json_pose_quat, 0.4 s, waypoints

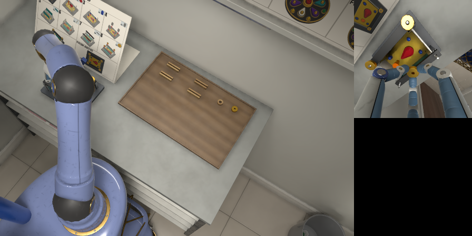R 385 351 964, 0 1 -100, -96 -28 0, 20, tips 0 -18 145, 16 9 145, -16 9 145. Base. Camera 39 -266 2079, 38 15 -91, 53 -85 7
{"arm": {"position": [0.385, 0.351, 0.964], "rotation": [0.003, -0.801, 0.599, 0.002], "gripper": 0.020, "thumb": [0.000, -0.018, 0.145], "index": [0.016, 0.009, 0.145], "middle": [-0.016, 0.009, 0.145]}, "base": [0.000, 0.000, 0.000]}

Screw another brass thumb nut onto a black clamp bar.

{"arm": {"position": [0.363, 0.416, 0.972], "rotation": [0.003, -0.929, 0.371, 0.000], "gripper": 0.005, "thumb": [0.000, -0.002, 0.137], "index": [-0.004, -0.003, 0.133], "middle": [0.005, -0.002, 0.132]}}
